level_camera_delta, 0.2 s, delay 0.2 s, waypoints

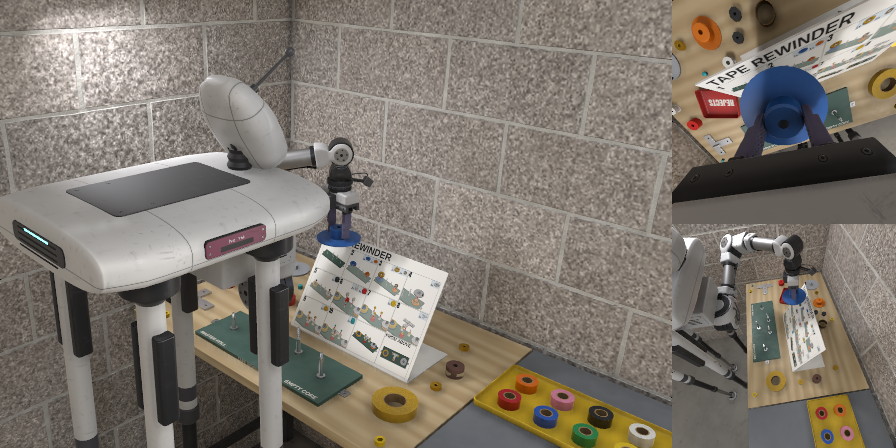R 30 682 1700, 1 100 0, 62 0 -78, 49. Base. Camera 996, 1 36 93, 100 -3 0

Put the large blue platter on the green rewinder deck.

R420570500500474500490 B500500500
